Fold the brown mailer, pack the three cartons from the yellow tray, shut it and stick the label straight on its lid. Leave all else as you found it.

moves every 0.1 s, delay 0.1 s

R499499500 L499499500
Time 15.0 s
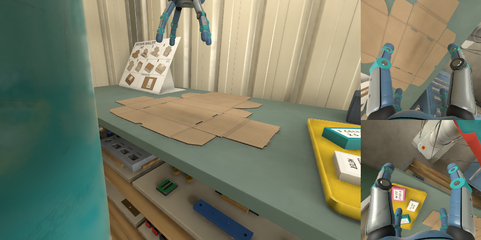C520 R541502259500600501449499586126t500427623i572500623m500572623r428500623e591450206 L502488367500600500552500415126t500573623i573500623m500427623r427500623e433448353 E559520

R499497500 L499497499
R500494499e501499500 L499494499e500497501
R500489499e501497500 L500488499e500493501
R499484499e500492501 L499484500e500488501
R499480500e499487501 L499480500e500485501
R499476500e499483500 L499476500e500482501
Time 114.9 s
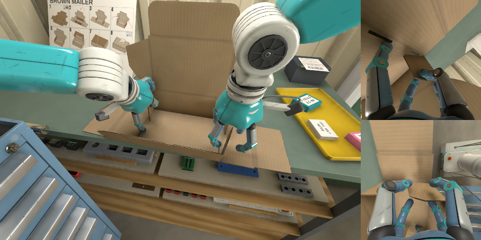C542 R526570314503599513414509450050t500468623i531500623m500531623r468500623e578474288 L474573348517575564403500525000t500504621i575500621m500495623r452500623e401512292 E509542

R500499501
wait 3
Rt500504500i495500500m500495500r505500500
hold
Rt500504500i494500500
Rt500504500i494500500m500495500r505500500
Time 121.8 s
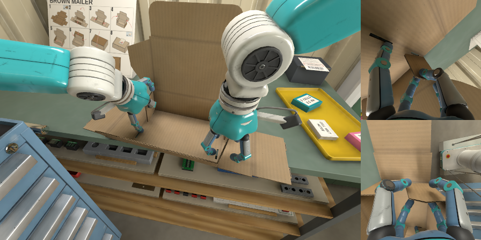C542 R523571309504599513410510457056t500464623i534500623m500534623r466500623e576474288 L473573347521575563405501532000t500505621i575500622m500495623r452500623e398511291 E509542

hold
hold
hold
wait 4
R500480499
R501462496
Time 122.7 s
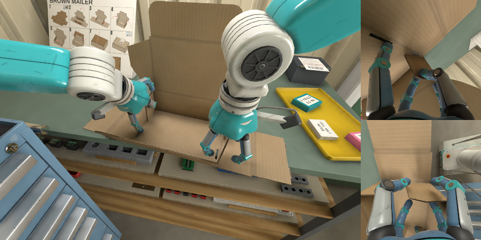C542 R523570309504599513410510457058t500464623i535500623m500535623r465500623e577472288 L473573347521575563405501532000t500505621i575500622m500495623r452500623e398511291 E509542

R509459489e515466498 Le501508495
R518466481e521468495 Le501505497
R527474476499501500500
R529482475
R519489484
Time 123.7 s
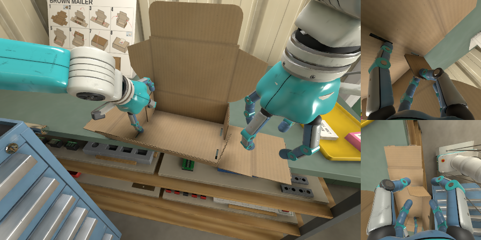C542 R535550298504599513410509457059t500464623i536500623m500536624r464500623e591456284 L473573347521575563405501532000t500505621i575500622m500495623r452500623e398510291 E509542

Rt500483503i525500502m500518503r475500502
Rt500472502i542500496m500529501r458500497
Rt500473499i548500487m500530498r452500487
Rt500480497i531500488m500521497r464500484
Rt500488497i516500491r480500487
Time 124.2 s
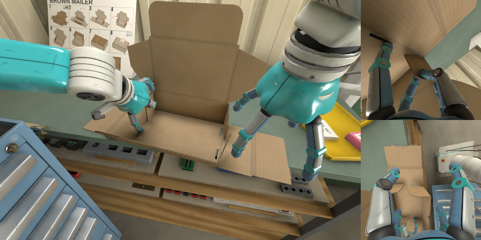C542 R534551298504599513410509457126t500430624i587500615m500570624r410500614e591456284 L473573347521575563405501532000t500505621i575500622m500495623r452500623e398510291 E509542

Ri509500493
Rt500498499i508500494r494500495
R501500499501501500500t500505500m500496500r496500496
R507502497508507504500t500513500m500488500
R513505494514514508500t500513500r498500498
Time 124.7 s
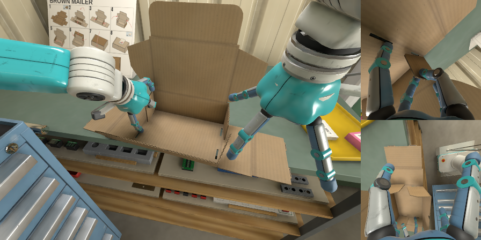C542 R536551297503598518408510461121t500433623i596500609m500567624r406500611e593456283 L473573347522575563405501532000t500505621i575500622m500495623r452500623e398510291 E509542

R516507492517518510500t500510500m500490499
R516507492518518510500t500507500m500490499
R514507493518518510500t500505500m500489500
R514507493518518510500t500505500m500488500
R514507493518518510500t500505500m500488500
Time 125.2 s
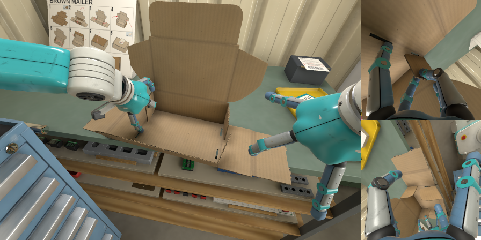C542 R544555294497588548400499495091t500446623i596500608m500550623r406500611e607471277 L473573347521575563405501532000t500505621i575500622m500495623r452500623e398510291 E509542

R514507494519518510500t500507500m500488500
R514507494519518511500t500508500m500488500
R515507493519518511500t500508500m500490500e510541481
R514507494518518510500t500508500m500495500e505539482
R512507494517517509500t500509500m500496500e502537483
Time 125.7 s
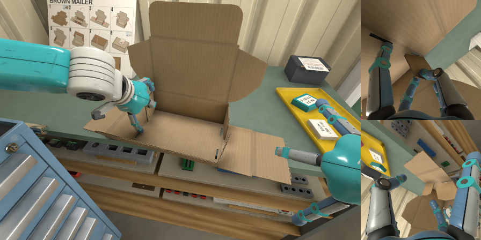C542 R552559291503566575406476524065t500457623i596500608m500535623r406500611e614492267 L473573347521575563405501532000t500505621i575500622m500495623r452500623e398510291 E509542

R508504496511510506500t500502499m500495499
Rt500510498i498500501m500482495r500500499
R500499501501501500500t500505500i500500499m500499500r498500498
Ri501500499m500504501
Rt500501501r498500498
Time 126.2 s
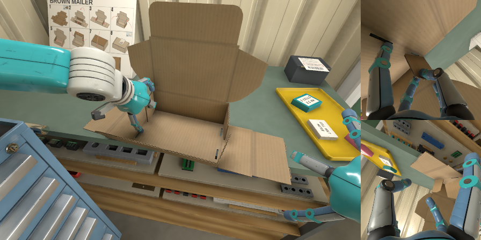C542 R555560290507558581410469531050t500466623i596500608m500530623r407500611e614499264 L473573347521575563405501532000t500505621i574500622m500495623r452500623e398510291 E509542

R500501500500500499500r498500498
R501511496504501494500
R503522491508502489500r496500496
R504527489509502487500
R504527489510502486500e484539483
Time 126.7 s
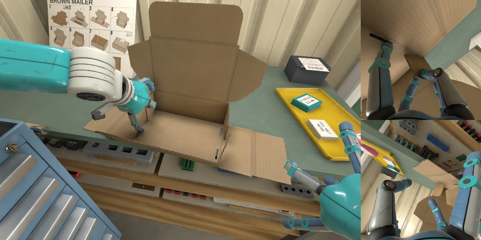C542 R556569287518547586407480530052t500467623i597500608m500532623r408500612e608509262 L473573347521575563405501532000t500505621i575500622m500495623r452500623e398510291 E509542

R503528489510502486500e488543473
R503529490510502487500e489541468
R502530496510502487500e488536468
R502531503510501488500e486531470
R504527512507500491500e490523475
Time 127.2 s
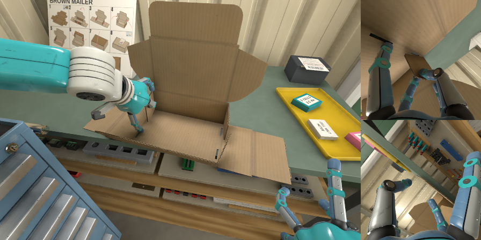C542 R559585285530525592405497532052t500467623i597500608m500532623r408500612e601529247 L473573347521575563405501532000t500505621i574500622m500495623r452500623e398510291 E509542

R507520520505500494500e494512487
R509510528
R509501530
R506486522500500504500
R499475509501500508500
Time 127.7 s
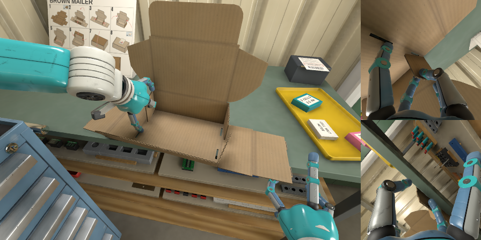C542 R562585297530522593405496532052t500467623i597500608m500532623r408500612e601529246 L473573347521575563405501532000t500505621i574500622m500495623r452500623e398510291 E509542

R495472504500500513500
R492476504499499517500
R490480506498499519500e513487505
R489483507498498518500m500501500e510488505
R488485508498498518500e510489504
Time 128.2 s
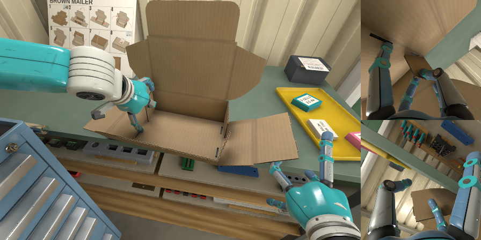C542 R558576299521530593409471530052t500467623i597500608m500532623r408500612e609523248 L473573347521575563405501532000t500505621i574500622m500495623r452500623e398510291 E509542

R487486508498497518500
R485487509497496518500
R482488509496496518500
R480489511495495517500
R477490512495494516500
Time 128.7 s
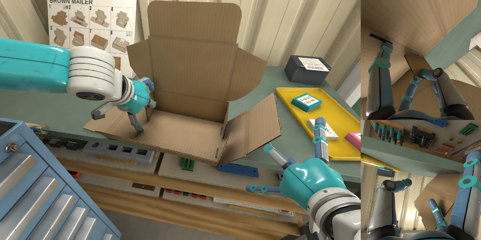C542 R549569304502540592421444526052t500467623i597500608m500532623r408500612e613518250 L473573347521575563405501532000t500505621i574500622m500495623r452500623e398510291 E509542

R475491513495492515500e500489511
R474492514494492514500m500502500
R478493515494492512500
R482495516495493510500
R486495517497494510500m500502501
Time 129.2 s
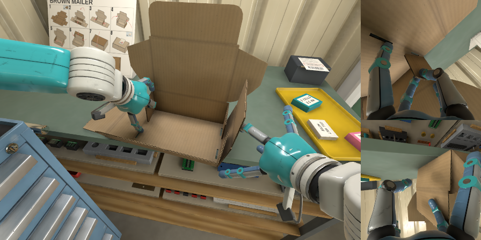C542 R536566312480546586434429522052t500467623i597500608m500533623r408500612e613513255 L473573347521575563405501532000t500505621i574500622m500495623r452500623e398510291 E509542

R487496518497493511500
R489496518498494511500
R488496518499495510500i499500501
R485497517499497509500e492500508
R483497516498499506500i498500502
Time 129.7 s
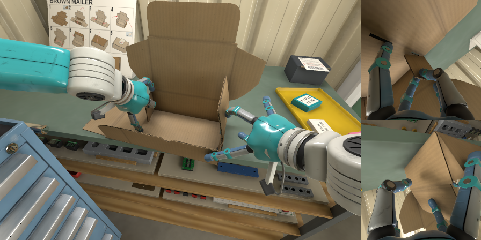C542 R529564321462543582447417519048t500467623i597500607m500529622r408500612e612511258 L473573347521575563405500531000t500505621i575500622m500495623r452500623e398510291 E509542

R486498511496500496500m500505501
R490500507494500487500m500507502
R493502505493500482500i499500501m500507502
R494503504493501480500m500507501
R496504503492501480500
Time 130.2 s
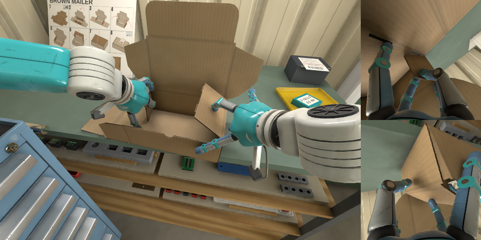C542 R525564324473557577432432526053t500467623i597500608m500533623r408500612e603504269 L473573347521575563405500531000t500505621i575500622m500495623r452500623e398510291 E509542

R496504502492501481500i499500500e473482524
R496505502492501481500
R496506502492501480500m500501501
R497506501492500480500m500500501
R498506501493499480500i501500499m500499501
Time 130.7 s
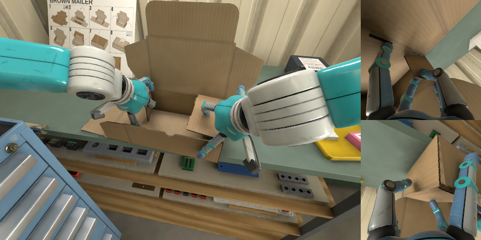C542 R523567325495573568414462535056t500467623i594500610m500536624r408500612e589496279 L473573347521575563405500531000t500505621i574500622m500495623r452500623e398510291 E509542

R498507500493499480500m500498500
R498507499493499480500i502500498m500498500
R498507499493499481500i502500497m500497500
R498507499493499482500i503500497e469497505
R499505499495499489500i503500496m500497499
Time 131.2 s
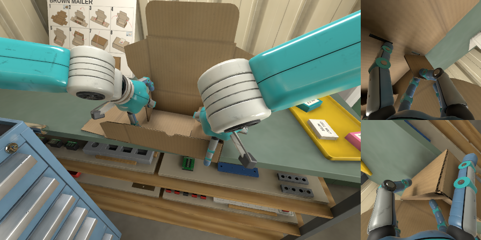C542 R522571324520579558407498536054t500467623i593500611m500534624r408500612e574494284 L473573347521575563405500531000t500505621i574500622m500495623r452500623e398510291 E509542

hold
hold
R501500499m500497499
R502500499i503500497
R509500498499496500500m500496499
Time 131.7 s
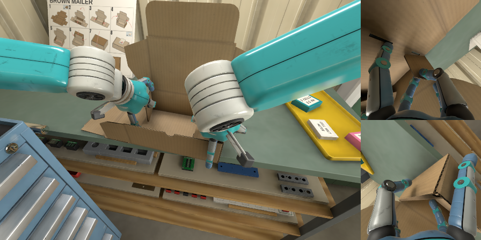C542 R522571324522579557406501535055t500467623i593500611m500535623r408500612e572494284 L473573347521575563405500531000t500505621i574500622m500495623r452500623e398510291 E509542

R515501497498492502500m500495499
R512504495497494502500
R505507494496498501500i505500496m500493499r498500498
R500509494496499501500i504500497m500492499
R499509496496500501500r496500496
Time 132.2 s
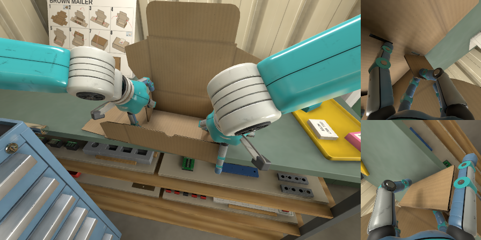C542 R526574321515582555404500528054t500467623i595500610m500534623r408500613e579493283 L473573347521575563405501531000t500505621i574500622m500495623r452500623e398510291 E509542

R500507498497500501500m500493499
R500504499
R500502500
hold
Rm500497500
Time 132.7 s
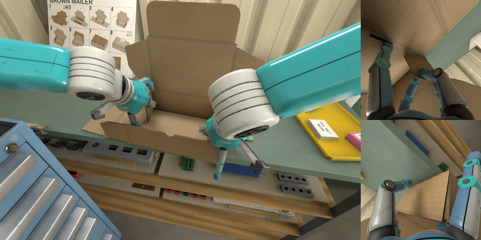C542 R525576321515584552404499528050t500467623i597500608m500530623r408500612e579494283 L473573347521575563405500531000t500505621i574500622m500495623r452500623e398510291 E509542

Rm500498500
Rt500509500i502500498m500501501r495500495
Rt500509503
Rt500517497
Rt500520494m500494502r495500495
Rt500521492
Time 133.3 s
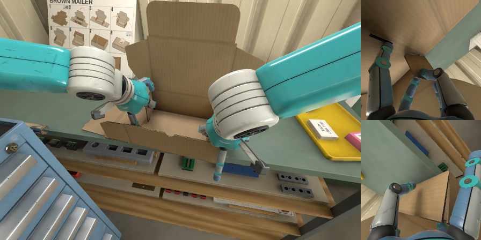C542 R525577321515584552404500527035t500485622i598500606m500533624r406500611e579494283 L473573347521575563405500531000t500505621i574500622m500495623r452500623e398510291 E509542

Rt500518492r495500495
Rt500517491r495500495
Rt500515492
Rt500514493r495500495
Rt500515492r495500495
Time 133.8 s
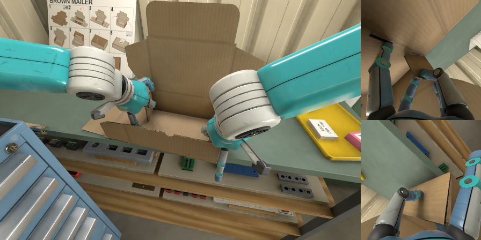C542 R526577321515584552404500528020t500499618i599500606m500532626r404500609e579494283 L473573347521575563405500531000t500505621i574500622m500495623r452500623e398510291 E509542

Rt500516490r495500495
Rm500492499r495500495
Rm500491498
Rt500502499i497500503m500482494r502500502
Rt500504497i495500505m500467486r506500505
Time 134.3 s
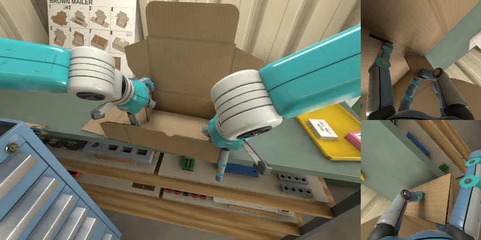C542 R526577321515584552404500528019t500501619i598500607m500533626r400500605e579494283 L473573347521575563405500531000t500505621i574500622m500495623r452500623e398510291 E509542

Rt500513489m500456475r506500506
Rt500520482i494500505m500457473r505500504
Rt500522481i494500505m500462477r505500504
Rt500521482i494500504m500464478r505500504
Rt500520483i495500504m500467480r505500504
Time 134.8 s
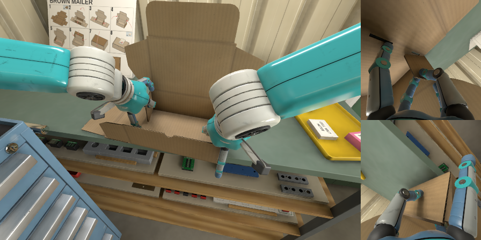C542 R526577321515584552404500528004t500500618i590500614m500517621r409500613e579494283 L473573347521575563405500531000t500505621i574500622m500495623r452500623e398510291 E509542

Rt500520483i494500504m500474484r505500504
Rt500519484i494500504m500476485r506500504
Rt500507495i505500496m500493501r494500495
Rt500514488i508500494m500490498
Rr491500493
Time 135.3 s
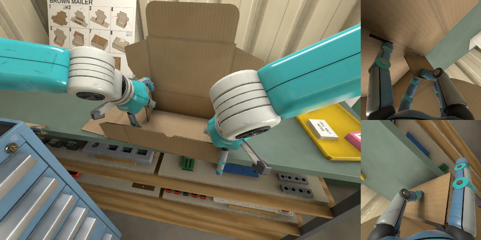C542 R526577321515584552404500528004t500500619i589500614m500517623r409500613e579494283 L473573347521575563405500531000t500505621i574500622m500495623r452500623e398510291 E509542

Rt500514488i508500493r493500493
Ri507500493m500490496r495500495
Rt500513489m500490497
Ri503500497
hold
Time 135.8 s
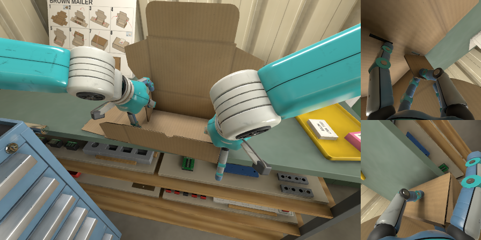C542 R526577321515584552404500528004t500500618i597500607m500518624r403500607e579494283 L473573347521575563405500531000t500505621i574500622m500495623r452500623e398510291 E509542

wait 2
R498500500495495498500t500508494m500490497
R499501500491491497500
R499502500491493499500m500490497
R499504500492497501500m500490497
R499506500494499501500
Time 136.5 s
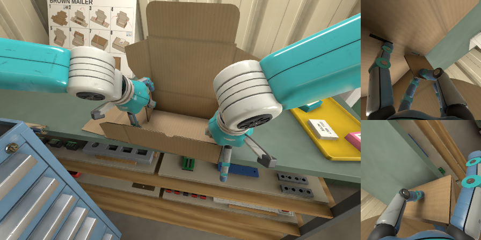C542 R527577321513589545402504519005t500500618i598500607m500518625r403500607e580492283 L473573347521575563405500531000t500505621i574500622m500495623r452500623e398510291 E509542

R498508500496500501500t500506496m500489497
R498509500
R498508499
R498507499m500493498
Rr501500501
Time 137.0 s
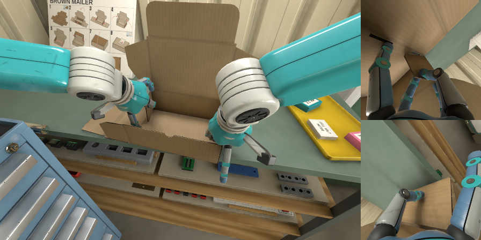C542 R527579321512590542402504519005t500501618i598500607m500518626r401500605e580493283 L473573347521575563405500531000t500505621i574500622m500495623r452500623e398510292 E509542

Rr502500502
Rt500505497r502500502
Rr502500502
Rm500494498
Rt500502499m500497499r502500502
Rt500483508i503500498m500517504r501500501
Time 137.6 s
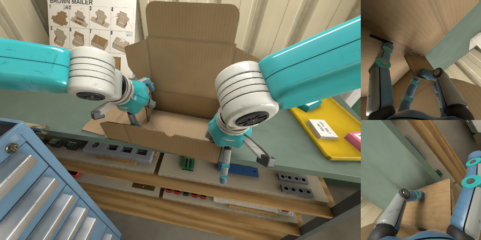C542 R527580321512590542402504519005t500500618i598500607m500519626r399500604e580494283 L473573347521575563405500531000t500505621i574500623m500495623r452500623e398510291 E509542

Rt500440509i505500495m500552498r498500498
Rt500408490i506500494m500576481r497500497
Rt500417473i505500494m500564475r497500496
Rt500452472r498500498
Rt500481482m500520482
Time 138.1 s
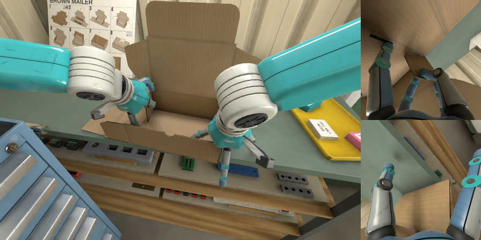C542 R526581320512590541402504519126t500401606i603500601m500595610r396500600e579494283 L473573347521575563405500531000t500505621i574500623m500495623r452500623e398510291 E509542

Rr499500498
hold
R502496500r498500498
R506485498500500500500e508487503
R510479499504501501500
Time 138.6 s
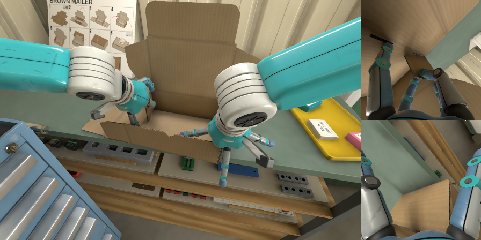C542 R527578320511590541402504519126t500395599i602500602m500603601r396500601e581492283 L473573347521575563405500531000t500505621i574500623m500495623r452500623e398510291 E509542

R511483503509503503500r498500498
R509490506513504504500
R508495508515504505500
R507497509515504505500
R507498509515504505500
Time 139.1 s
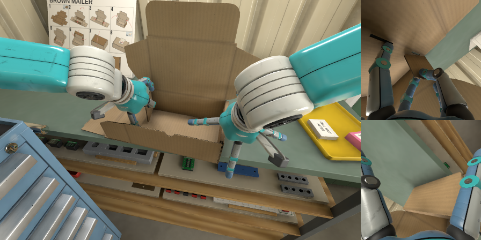C542 R532573323509580560404492525126t500395599i602500602m500603601r396500600e588492281 L473573347521575563405500531000t500505621i574500623m500495623r452500623e398510291 E509542

R507500509515504505500
R506504508514504505500
R504507506511503504500
hold
hold
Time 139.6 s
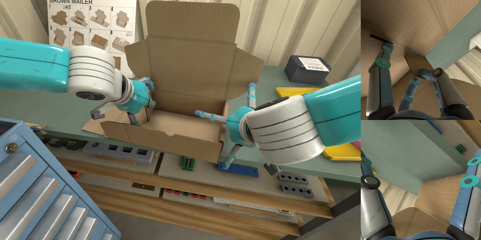C542 R535574327507566575406479528126t500395599i602500602m500603601r396500600e590499278 L473573347521575563405500531000t500505621i574500623m500495623r452500623e398510291 E509542

R500499500501500500500
R500499500
hold
R500501500e498498501
R501505498
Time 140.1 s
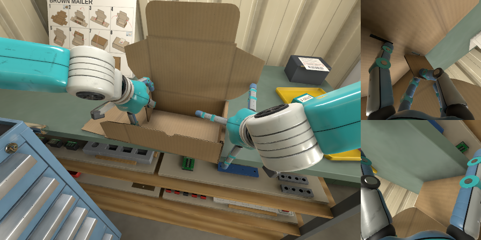C542 R535574327507565575406479527126t500395599i602500602m500603601r396500600e590499278 L473573347521575563405500531000t500505621i574500623m500495623r452500623e398510291 E509542

R502509498
R502510498
R501508500
R500507500
R501508500m500502498
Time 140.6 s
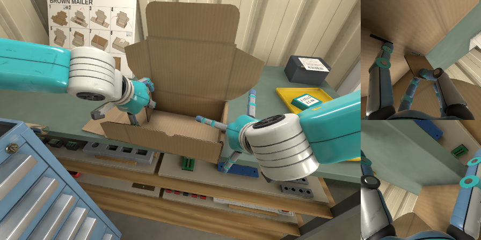C542 R535579327507565576406478527126t500395599i602500602m500604600r396500600e590502277 L473573347521575563405500531000t500505621i574500623m500495623r452500623e398510291 E509542

R501509499
R502510499m500502497
hold
Rm500502497
Rm500502497
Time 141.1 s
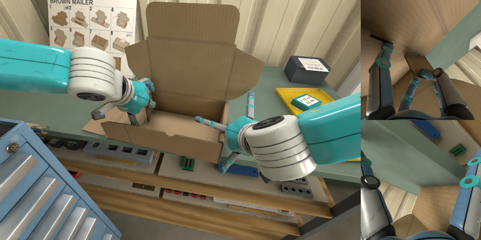C542 R535579327505566575407476527126t500395599i603500602m500605599r396500600e590503277 L473574347521575563405500531000t500505621i574500623m500495623r452500623e398510292 E509542

hold
hold
R503510499
R503512499
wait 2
Lt500485489i502500499m500525480
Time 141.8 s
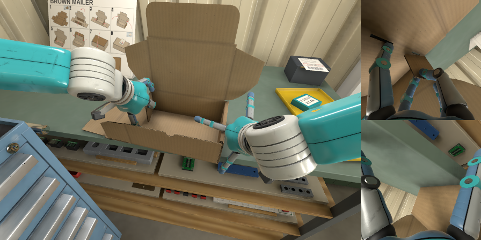C542 R535580327505566575407475527126t500395599i603500602m500605599r396500600e590503276 L473574347521575563405500531000t500505621i573500623m500495623r452500623e398510292 E509542

Lt500509499i503500499m500493501
Li504500498
Lt500509498i506500498m500493500
Rm500502496 Lt500511499m500493500
Lt500511502i508500496m500493500
Lt500507503i511500494m500493500
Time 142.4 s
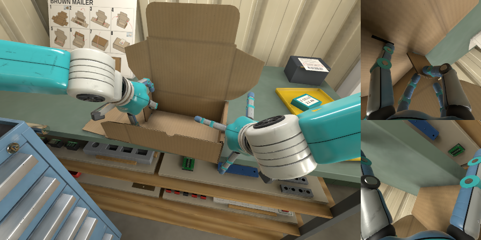C542 R535580327505566575407475528126t500395599i603500602m500605599r396500600e590503277 L473574347521575563405500532020t500520620i572500624m500486623r452500623e398511292 E509542

L500508501502499499500i513500493m500492500
Li514500493m500491501
L500508501i512500494m500491501
hold
Rm500503496 Li511500495
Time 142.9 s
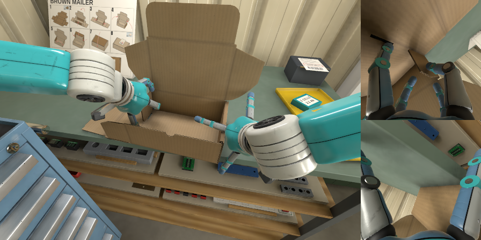C542 R535580327505566575407475528126t500395599i603500602m500605599r396500600e590503277 L473573347521574564405500532033t500523622i574500622m500476624r452500623e398511291 E509542

R504509499 Li510500495
R504497497
R504483495e502489505 Li510500495
R503472493e505483506 Li509500496
R503467491m500502497e508479506 Li507500497
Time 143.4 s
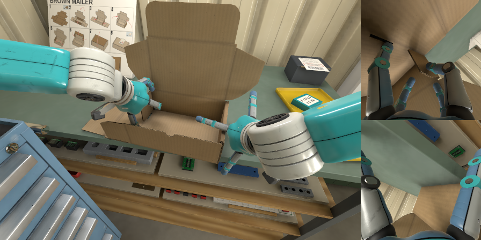C542 R536575325507566575406478528126t500395599i603500601m500604600r396500600e592498277 L473573347521575563405500532036t500523622i574500622m500473624r452500623e398510291 E509542

R504466491m500501498e510480504 Li506500498
R503468492m500501499
R502480495
R501493499500501500500 Li508500496
Li509500495
